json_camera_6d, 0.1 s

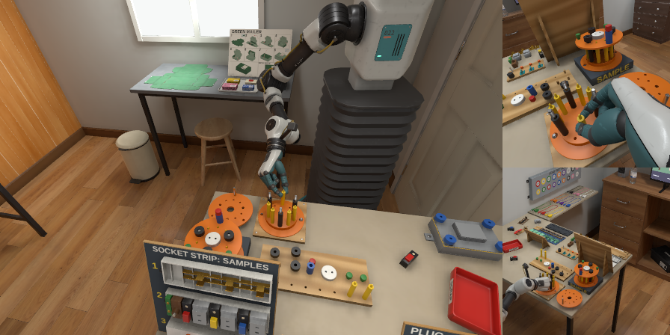R 99 77 824, 44 90 -2, -81 39 -45, 1, tips 15 36 125, 16 58 125, 6 45 63, -10 43 56, -22 42 51. Base. Camera 685, -4 -76 -65
{"arm": {"position": [0.099, 0.077, 0.824], "rotation": [0.390, -0.215, -0.895, -0.806, 0.390, -0.445], "gripper": 0.001, "thumb": [0.015, 0.036, 0.125], "index": [0.016, 0.058, 0.125], "middle": [0.006, 0.045, 0.063], "ring": [-0.010, 0.043, 0.056], "little": [-0.022, 0.042, 0.051]}, "base": [0.000, 0.000, 0.000]}

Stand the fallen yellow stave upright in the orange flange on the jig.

{"arm": {"position": [0.099, 0.080, 0.826], "rotation": [0.390, -0.216, -0.895, -0.806, 0.389, -0.445], "gripper": 0.000, "thumb": [0.016, 0.045, 0.122], "index": [0.018, 0.050, 0.122], "middle": [0.006, 0.045, 0.062], "ring": [-0.010, 0.043, 0.056], "little": [-0.022, 0.042, 0.051]}, "base": [0.000, 0.000, 0.000]}
